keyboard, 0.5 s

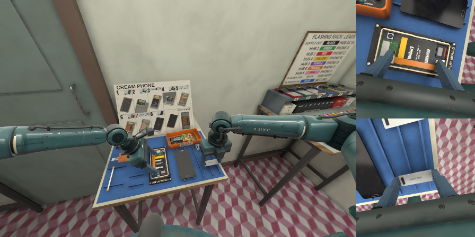R 143 447 314, 0 100 -1, 98 0 20, 65. L -105 452 316, 50 86 11, 21 0 -98, 86. Base. Camera 480, 0 58 82, 100 0 0

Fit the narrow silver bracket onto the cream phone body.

R> x1 L> d1 r10 w2
